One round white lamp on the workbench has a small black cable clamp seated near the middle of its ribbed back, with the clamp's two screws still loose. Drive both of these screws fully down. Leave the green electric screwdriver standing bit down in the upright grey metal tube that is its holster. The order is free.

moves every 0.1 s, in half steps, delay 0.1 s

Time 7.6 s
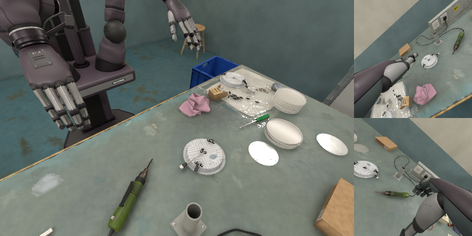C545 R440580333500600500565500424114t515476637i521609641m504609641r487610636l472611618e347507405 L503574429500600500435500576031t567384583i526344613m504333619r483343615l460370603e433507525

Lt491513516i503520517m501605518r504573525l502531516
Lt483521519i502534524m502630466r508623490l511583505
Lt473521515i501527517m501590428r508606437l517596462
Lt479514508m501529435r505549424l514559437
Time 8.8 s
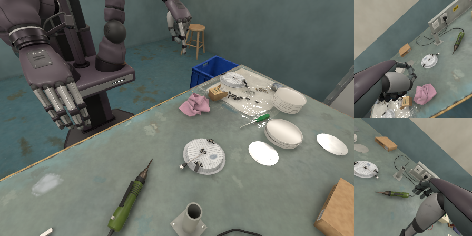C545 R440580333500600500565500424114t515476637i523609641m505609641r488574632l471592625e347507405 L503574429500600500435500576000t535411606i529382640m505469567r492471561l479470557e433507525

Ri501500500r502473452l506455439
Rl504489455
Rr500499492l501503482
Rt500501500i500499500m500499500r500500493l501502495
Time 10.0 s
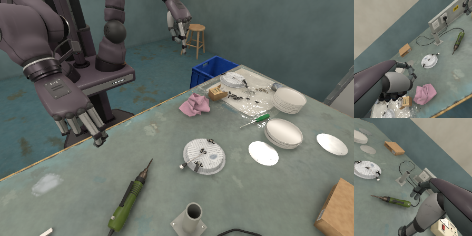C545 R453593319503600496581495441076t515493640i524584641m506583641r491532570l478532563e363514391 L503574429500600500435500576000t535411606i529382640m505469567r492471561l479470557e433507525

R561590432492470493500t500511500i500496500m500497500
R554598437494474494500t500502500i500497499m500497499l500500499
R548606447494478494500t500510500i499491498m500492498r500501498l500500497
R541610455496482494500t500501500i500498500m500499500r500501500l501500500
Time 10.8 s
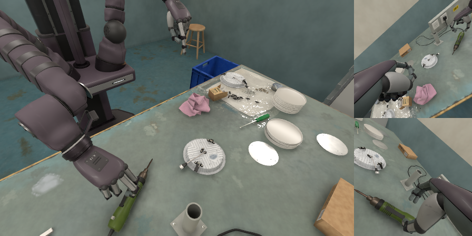C545 R469628301510599492593488465055t515508640i524577640m506577640r491532570l478532563e376538368 L503574429500600500435500576000t535411606i529382640m505469567r492471561l479470557e433507525

R507530492i500501500
hold
hold
hold
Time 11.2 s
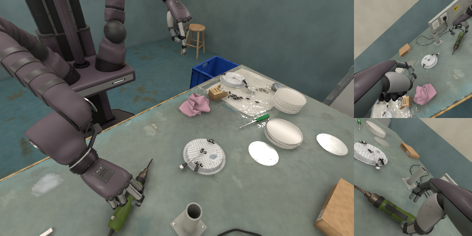C545 R471632299510599492593488466058t515506640i524578640m506578640r491533571l478532563e377541366 L503574429500600500435500576000t535411606i529382640m505469567r492471561l479470557e433507525

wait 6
R498496502
hold
hold
hold
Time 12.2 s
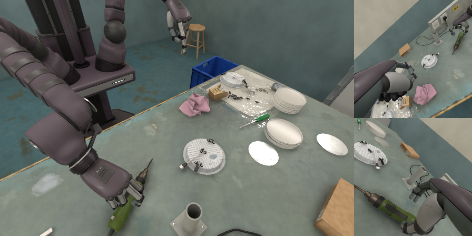C545 R470631299510599492593488466058t515506640i524578640m506578640r491533571l478532563e377541366 L503574429500600500435500576000t535411606i529382640m505469567r492471561l479470557e433507525

R500502502
R498514500
R498530500
R498546498
R498554500
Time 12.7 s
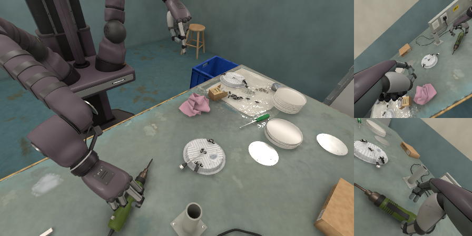C545 R470636299510599492593488466058t515506640i524578640m506578640r491533571l478532563e377543365 L503574429500600500435500576000t535411606i529382640m505469567r492471561l479470557e433507525

R500552500
R498542500
R500530500
R498520502
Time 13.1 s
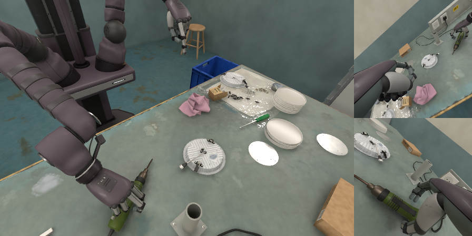C545 R470644299510599492593488466058t515506640i524578640m506578640r491533571l478532563e379547363 L503574429500600500435500576000t535411606i529382640m505469567r492471561l479470557e433507525

R500510502
hold
hold
hold
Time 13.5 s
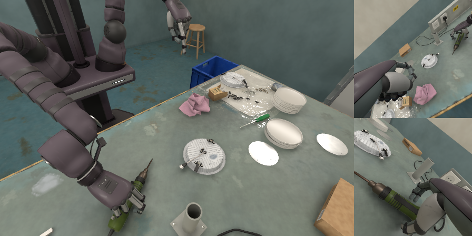C545 R470645299510599492593488466057t515506640i524578640m506578640r491533571l478532563e379548363 L503574429500600500435500576000t535411606i529382640m505469567r492471561l479470557e433507525

Rt501509500i497492500m498492500
Rt503524500i499494502m497493502
Rt502523500i500486497m498487496
Rt502520499i500486496m500487495
Rt502521496i499487496m501487495
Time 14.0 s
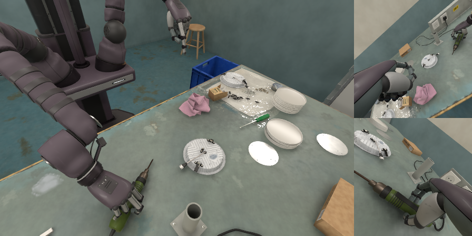C545 R470645299510599492593488466030t517523641i523567639m503568639r491533571l478532563e379548363 L503574429500600500435500576000t535411606i529382640m505469567r492471561l479470557e433507525

Rt502525496i499487496m501488495
Rt501525496i499487496m501488495
Rt500525495
Rt499525496
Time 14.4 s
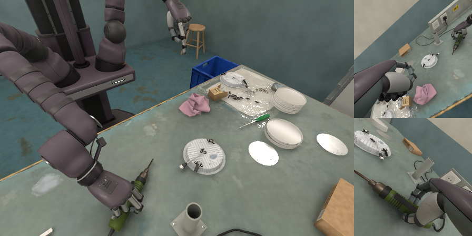C545 R470645299510599492593488466028t518523643i524566639m504566638r491533571l478532563e379548363 L503574429500600500435500576000t535411606i529382640m505469567r492471561l479470557e433507525

Rt498526495
Rt497526495
hold
hold
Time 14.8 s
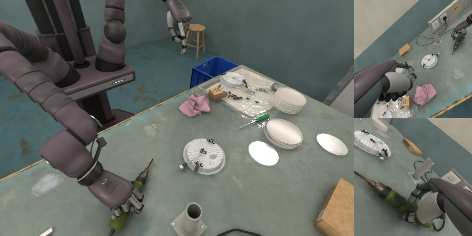C545 R471645299510599492593488466028t517523644i524566639m504566638r491533571l478532563e380548363 L503574430500600500435500576000t535411606i529382640m505469567r492471561l479470557e433507525

hold
hold
R498484502498498500500 L502504498494498504500
R498466502496498500500 L504508496489496507500
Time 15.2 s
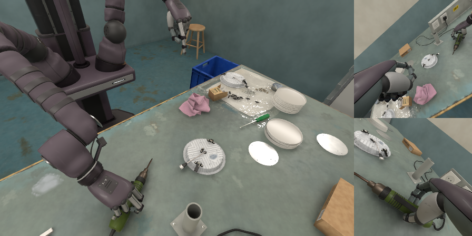C545 R470645299510599492593488466029t516523644i524566639m504566638r491533571l478532563e379547363 L503574429499600499435500576000t535411606i529382640m505469567r492471561l479470557e433507525

R502436504492496497500 L509516493481494513500
R507406509486492495500 L511520489477494516500
R518388523478488495500 L515524487473492518500
R532386536470484494500 L515524485471492518500
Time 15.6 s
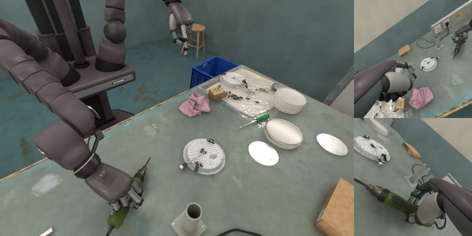C545 R471633300512598486594484470029t515522644i523565639m504566638r491533571l478532563e377540366 L504577427491599488432503573000t535411606i529382640m505469567r492471561l479470557e435507524

R543394549466480492500 L515526487471490518500
R549406553462478491500 L515526487471490520500
R550418555462478491500 L513528485471492520500
R554424558460478491500 L513526483471492520500
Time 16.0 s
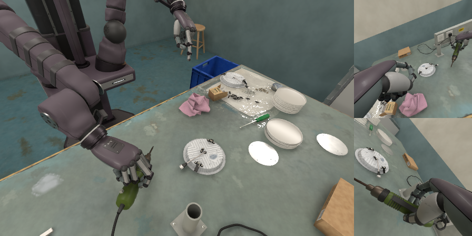C545 R481615308520592466596475488029t515522644i523565639m504566638r491533571l478532563e379529377 L506582422480593468427507568000t535411606i529382640m505469567r492471561l479470557e439507523

R554428558460478491500 L513526483471492520500
R554432558460476491500 L513528483471490520500
R552436556460476491500 L511528483471490520500
R552440556460478491500 L509530481471492520500
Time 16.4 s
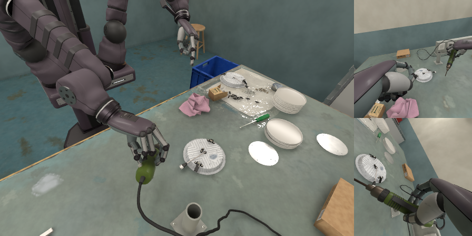C545 R490605316529582451595470506029t515522644i524565639m504566638r491533571l478532563e385523389 L508587419472584454423509564000t535411606i529382640m505469567r492471561l479470557e445508521

R550442555460478491500 L509528479471492520500
R550448555460478491500 L508528474471492520500
R549452551462478491500 L508526470471490518500
R549456549462478491500 L506526468471490518500
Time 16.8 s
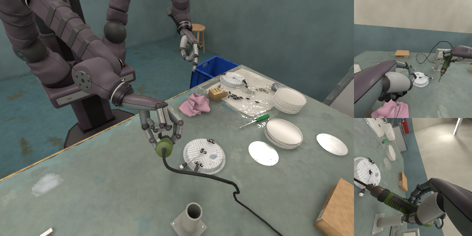C545 R499596324539568438592469525029t515522644i524565639m504566638r491533571l478532563e390520399 L509591414465572440419510558000t535411606i529382640m505469567r492471561l479470557e452508515

R547460549460478491500 L506526466471490518500
R545466549461476489500 L506526464471492520500
R545470547461476489500 L505526460469492520500
R543474543463478489500 L505528456469490520500
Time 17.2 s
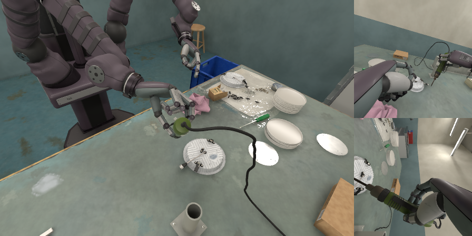C545 R510589332553548430585473546029t515522644i524565639m505566638r491533571l478532563e394520404 L511596406461555426415509552000t535411606i529382640m505469567r492471561l479470557e459510505

R543480543462478491500 L501528452471490520500
R541486543460478491500 L501528452471490520500
R539490541460478491500 L497528450471490520500
R539494541461478489500 L497530448471490520500
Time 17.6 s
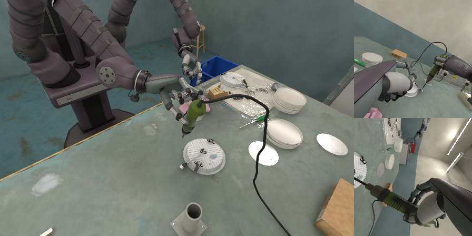C545 R518586339564529429577482561029t515522644i524565639m505566638r491533571l478532563e399522407 L511600397460537416411507546000t535411606i529382640m505469567r492471561l479470557e467514495

R541496541461476489500 L498530446471490520500
R543502541460476491500 L498532446471492520500
R545512543464478492500 L496532446471490520500
R547520543468482492500e553542514 L496530446471490518500
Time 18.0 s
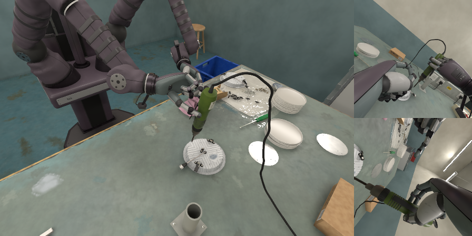C545 R525586345573513433568492572028t515522644i524565639m505566638r491533571l478532563e405527408 L511604389460520410409504541000t535411606i529382640m505469567r492471561l479470557e476521483

R543530541476486492500 L495526452473492516500
R536534532482490495500 L495522458477494515500
R522528524 L494518468483494511500
R513518515 L496512476487496509500
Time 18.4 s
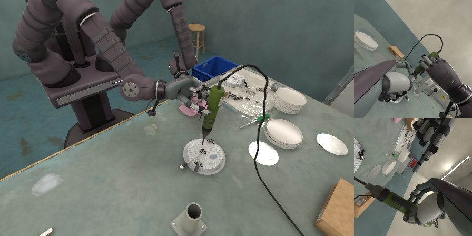C545 R532592351577503437563499577028t515522644i524565639m505566638r491533571l478532563e412533410 L511608381463504407407501537000t535411606i529382640m505469567r492471561l479470557e483529475

hold
L496500494
hold
hold
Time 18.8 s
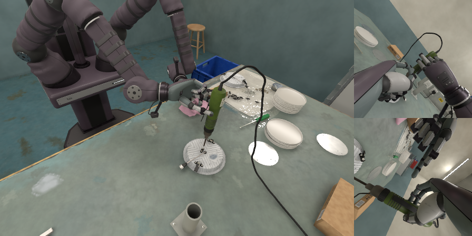C545 R533593352578503437563499578028t515522644i524565639m505566638r491533571l478532563e413534410 L511608379464500407407500536000t535411606i529382640m505469567r492471561l479470557e484531473

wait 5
R496496500 L496496500
L494496500
hold
hold
hold
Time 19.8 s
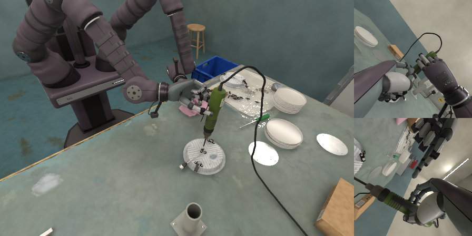C545 R533593352578503437563499578028t515522644i524565639m505566638r491533571l478532563e413534410 L510608379464500407407500536000t535411606i529382640m505469567r492471561l479470557e484531473

R496502502502500498500 L493502485
R496510502504500496500 L488510469
R496518502506500496500 L480520447
R496520500506500496500 L474526432
R496516502506498496500 L473526430500502500500
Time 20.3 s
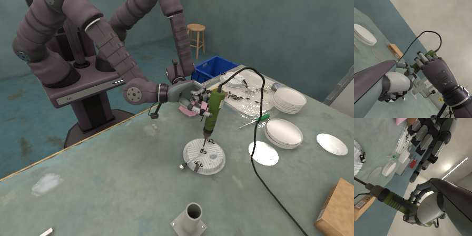C545 R533595352577503437563496577028t515522644i524565639m505566638r491533571l478532563e414535409 L508610374464500407407500536000t535411606i529382640m505469567r492471561l479470557e485534468

R496512502 L478522438
R498506502 L485516453
R498504502 L492508465
L497502480
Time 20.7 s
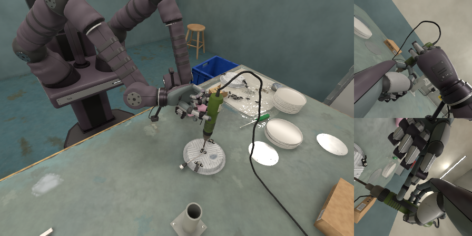C545 R533598352578504438563494578028t515522644i524565639m505566638r491533571l478532563e415537409 L505615363463500407407500537000t535411606i529382640m505469567r492471561l479470557e485538462

hold
L498498498
hold
hold
hold
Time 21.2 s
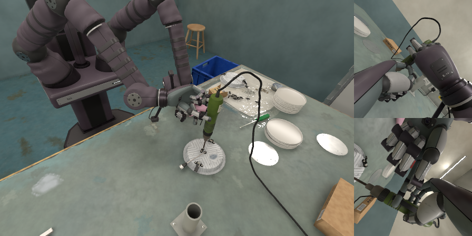C545 R533599352578504438563494578028t515522644i524565639m505566638r491533571l478532563e415537409 L505615362463500407407500537000t535411606i529382640m505469567r492471561l479470557e485538461

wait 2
R496496502
hold
R496498502
R498500502
hold
R498500500
R496502500
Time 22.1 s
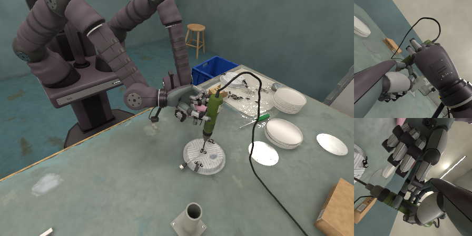C545 R533599353578504438563494578028t515522644i524565639m505566638r491533571l478532563e415537409 L505615362463500407407500537000t535411606i529382640m505469567r492471561l479470557e485538461

hold
hold
hold
hold
hold
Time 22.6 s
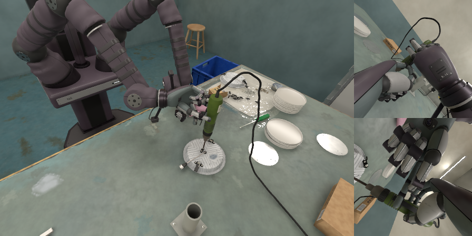C545 R533599353578504438562493578028t515522644i523565639m504566638r491533571l478532563e415537408 L505615362463500407407500537000t535411606i529382640m505469567r492471561l479470557e485538461

R496492500
R496486502
R496484502
hold
R498490500
